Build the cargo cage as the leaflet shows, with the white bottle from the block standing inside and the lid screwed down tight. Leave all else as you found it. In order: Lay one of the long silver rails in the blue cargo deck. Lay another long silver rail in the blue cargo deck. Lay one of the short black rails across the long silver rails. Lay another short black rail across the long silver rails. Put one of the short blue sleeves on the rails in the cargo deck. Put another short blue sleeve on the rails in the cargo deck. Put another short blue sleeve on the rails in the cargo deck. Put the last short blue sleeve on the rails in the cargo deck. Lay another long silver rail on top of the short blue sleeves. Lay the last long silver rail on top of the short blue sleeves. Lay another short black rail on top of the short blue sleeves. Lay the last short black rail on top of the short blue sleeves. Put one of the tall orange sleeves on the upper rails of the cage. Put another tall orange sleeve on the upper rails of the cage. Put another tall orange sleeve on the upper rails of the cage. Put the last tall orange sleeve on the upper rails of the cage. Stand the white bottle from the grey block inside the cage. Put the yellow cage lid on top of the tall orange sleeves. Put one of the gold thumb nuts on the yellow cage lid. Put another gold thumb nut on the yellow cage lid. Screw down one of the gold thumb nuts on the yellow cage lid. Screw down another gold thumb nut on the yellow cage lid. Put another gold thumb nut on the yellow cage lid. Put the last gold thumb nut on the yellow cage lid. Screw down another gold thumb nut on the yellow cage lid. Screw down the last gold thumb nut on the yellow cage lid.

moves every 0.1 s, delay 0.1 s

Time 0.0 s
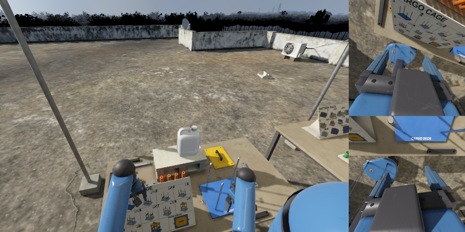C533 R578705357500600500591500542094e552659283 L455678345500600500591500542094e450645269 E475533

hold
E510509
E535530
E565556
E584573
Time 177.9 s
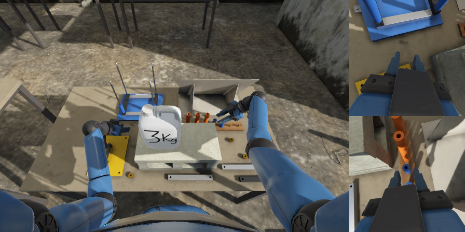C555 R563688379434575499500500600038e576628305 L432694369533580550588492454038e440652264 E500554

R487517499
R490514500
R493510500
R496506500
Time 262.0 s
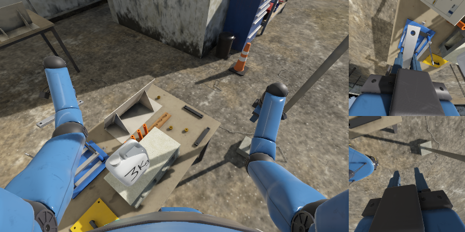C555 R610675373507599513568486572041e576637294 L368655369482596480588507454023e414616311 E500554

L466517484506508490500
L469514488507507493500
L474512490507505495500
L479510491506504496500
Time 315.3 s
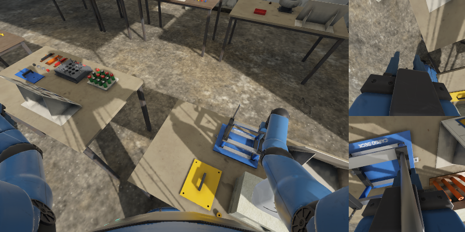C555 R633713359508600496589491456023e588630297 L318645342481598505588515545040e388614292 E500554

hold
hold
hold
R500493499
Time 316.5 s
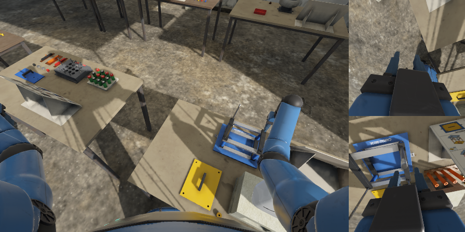C555 R633686360508600496590491458040e586633294 L318645342481598505588515545040e388614292 E500554

R489462507497485504500
R488469511498483505503
R488474515500483504500
R489477517502483504500
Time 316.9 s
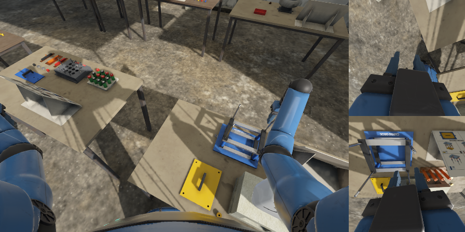C555 R628669363503600494597496477040e587629299 L318645342481598505588515545040e388614292 E500554

R490481517504483504500
R490485517505483505495
R489487516505483506500
R486490515505483506500
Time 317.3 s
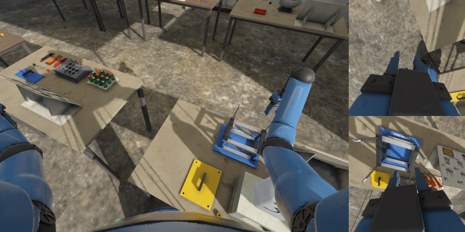C555 R624660370498600500600502503043e588625303 L318645342481598505588515545040e388614292 E500554

R483492515505483505505
R480495514504483505500
R478497513504484505500
R479498512505484504500
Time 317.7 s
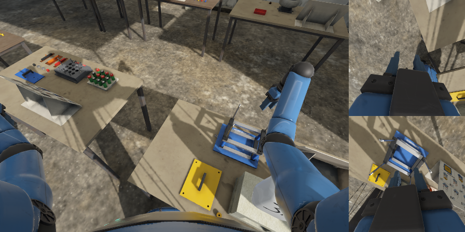C555 R616657377489599505595509530038e587622306 L318645342481598505588515545040e388614292 E500554

R483501511506483504500
R488503508505484504500
R491503503504486504500
R494503500503488504500
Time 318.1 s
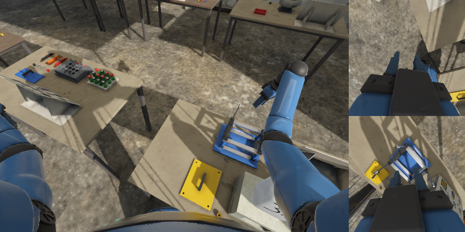C555 R609657382481598508584512553038e586622308 L318645342481598505588515545040e388614292 E500554

R496504498502490504500
R498502498501493503500
hold
hold
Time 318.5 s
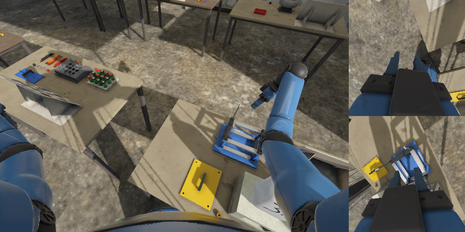C555 R606659381474596508574514566038e587621307 L318645342481598505588515545040e388614292 E500554

hold
B499497496
B496489484
B491477467
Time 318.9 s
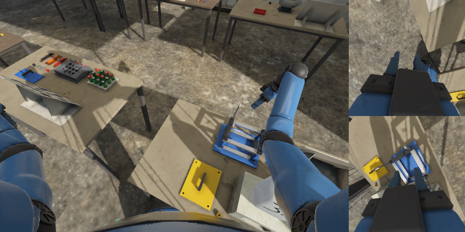C555 R607658381474596508574514566038e587621307 L318645342481598505588515545040e389614292 E500554

B487466453
B484459444
B483457440
B483459442
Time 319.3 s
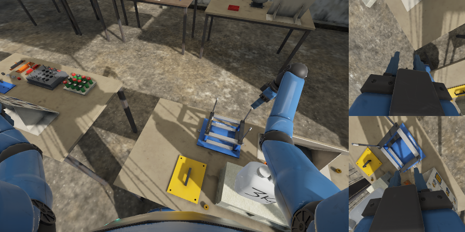C555 R607658381475596508574514566038e588621307 L318646342481598505588515545040e389614291 E500554

B485465450
B489474464
B495486480
B499494492
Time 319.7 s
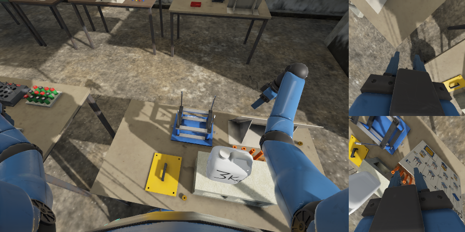C555 R605659381473596508574515566038e584621308 L317643342480598505588516545040e385614293 E500554

B503489495
B506476491
B508462486
B509452482
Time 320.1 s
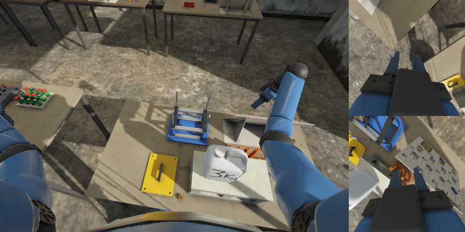C555 R608657381475597508574513566038e591621308 L319647342482598505588514545040e393614292 E500554

B510444480
B511440478
B511440478
B511444480
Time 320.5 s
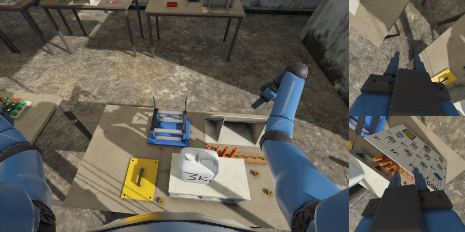C555 R606659381474596508574515566038e585621307 L317644342480598505588515545040e386614292 E500554

B510449482
B508457484
B506468487
B504480491
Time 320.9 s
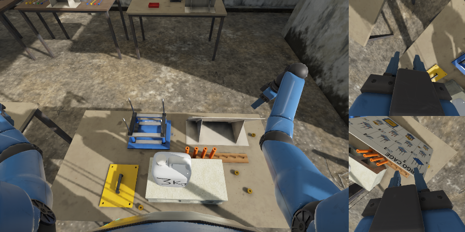C555 R606659381474596508574515566038e586621307 L318645342481598505588515545040e388614291 E500554

hold
hold
hold
hold
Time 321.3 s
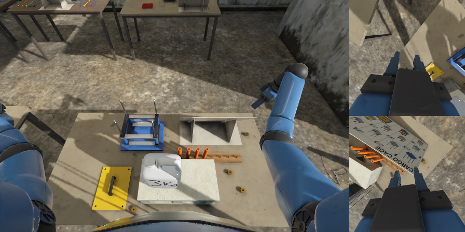C555 R606659381474596508574515566038e585621307 L317644342480598505588516545040e386614292 E500554

hold
hold
hold
hold
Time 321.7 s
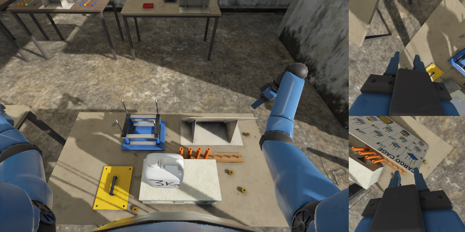C555 R606658381474596508574514566038e587621307 L318645342481598505588515545040e388614292 E500554

hold
hold
R506500493500499500500
R516503486500498501500
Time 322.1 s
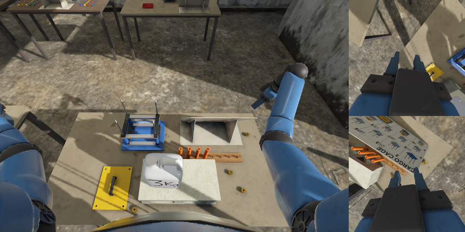C555 R606658381474596508574514566038e587621307 L318645342481598505588515545040e388614292 E500554

R522507481500497503500
R522510477502496504500
R515517472504493505500
R505524469506491506500
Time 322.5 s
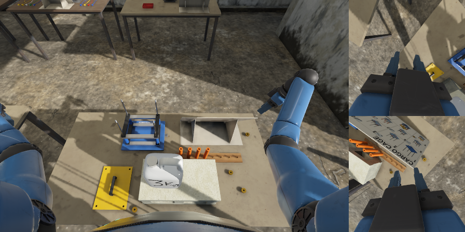C555 R614661373471595508570516569038e590624302 L318645342481598505588515545040e388614292 E500554

R491528469507490508500
R478530470507489510500
R470530471506489510500
R466528474505490509500
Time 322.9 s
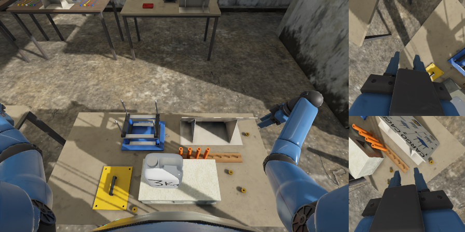C555 R613671362460591511559516579038e589635290 L318645342481598505588515545040e388614292 E500554

R462527478505489506500
R459526483506488504500
R459528490506487503500
R460531496506486502500
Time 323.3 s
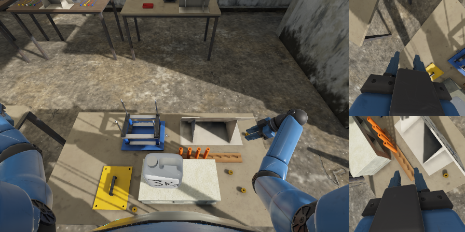C555 R597684351448585511543514589038e579644279 L318645342481598505588515545040e388614292 E500554

R461533498506487503500
R462534498505488504500
R464534497504489504500
R466532496504490504500
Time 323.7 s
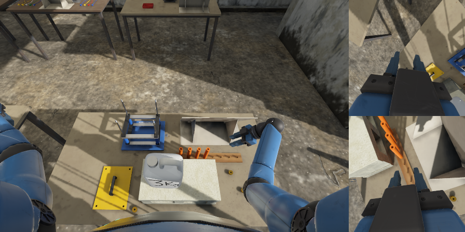C555 R577700349442581507521507598038e573647275 L318645342481598505588515545040e388614292 E500554

R470528494504492504500
R473525493503493503500
R477521493502494502500
R482517494502496502500
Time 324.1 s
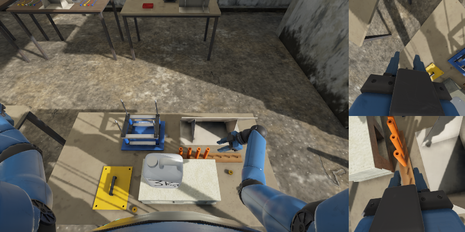C555 R564713347437577503507503600038e569648274 L318645342481598505588515545040e388614292 E500554

R486514495502497502500
R490511495501498501500
R493507496501498501500
R496503498
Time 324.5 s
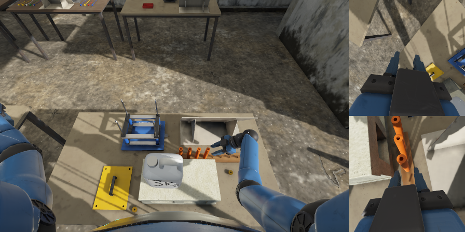C555 R557719344435576501502500600038e567649274 L318645342481598505588515545040e388614292 E500554

hold
hold
R500500500
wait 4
R501499500
hold
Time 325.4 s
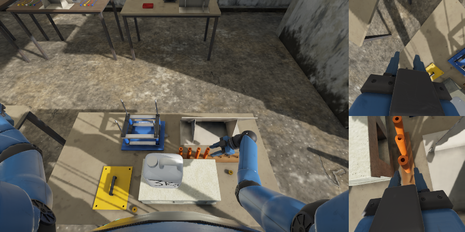C555 R556721344434575501501500600038e567649274 L318645342481598505588515545040e388614292 E500554

R501500500
hold
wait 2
R496505499
R491511499
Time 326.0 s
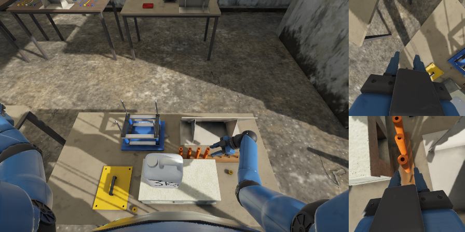C555 R556721344434575501501500600038e567649274 L318645342481598505588515545040e388614292 E500554

R488515499
R487518499
R487517499
R490514500
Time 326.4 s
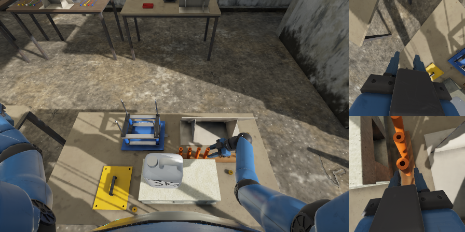C555 R551727343434575501501500600038e566648275 L318645342481598505588515545040e388614292 E500554

R493509500
R496506500
R498503500
hold
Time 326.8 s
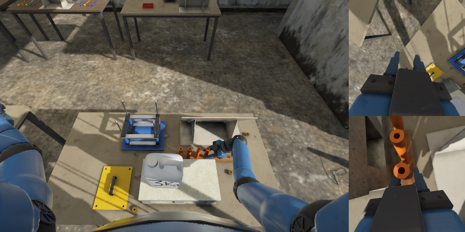C555 R548732343434575501501500600038e565648277 L318645342481598505588515545040e388614292 E500554

hold
R500500499500500500462
hold
hold
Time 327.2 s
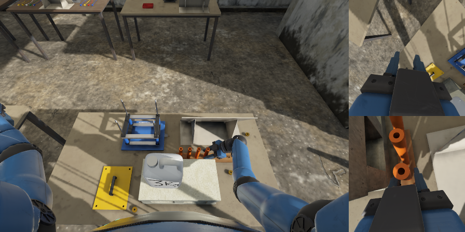C555 R547732343434575501501500600038e565648277 L318645342481598505588515545040e388614292 E500554

hold
hold
hold
hold
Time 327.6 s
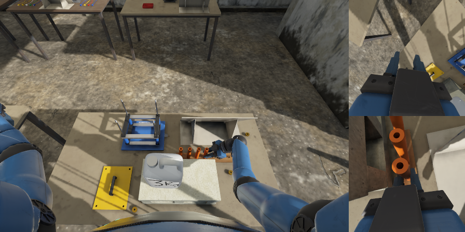C555 R548732343434575501501500600021e565648277 L318645342481598505588515545040e388614292 E500554

hold
R500489500
R500478501
R500471501
R500466501499500500500
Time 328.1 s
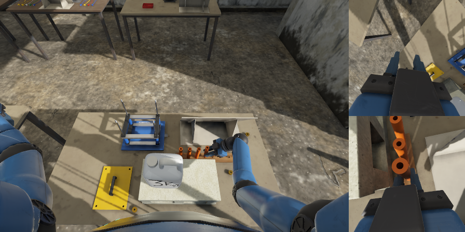C555 R548726343434575501501500600021e564649274 L318645342481598505588515545040e388614292 E500554

R501461505499500498500
R500458509499499497500
R494457514499498497500
R485457517499497497500
